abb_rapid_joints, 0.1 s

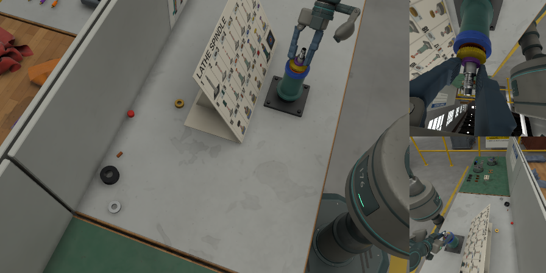R joints 70 54 94 28 69 -147, 290 -398 217, 24 62 -75, -87 48 13, 34. Torso joints 344. Base. Camera 591 341 1116, 1 -46 -89, -100 -2 1
MoveAbsJ [69.9,53.6,94.0,27.8,68.8,-146.9], vmax, fine, tool0;
g_MoveTo 33.8;
Set_torso [344.2];
Set_base [0.0,0.0,0.0];

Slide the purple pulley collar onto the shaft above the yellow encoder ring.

MoveAbsJ [69.9,53.7,94.2,28.1,68.4,-147.5], vmax, fine, tool0;
g_MoveTo 44.9;
Set_base [0.1,-0.2,0.0];
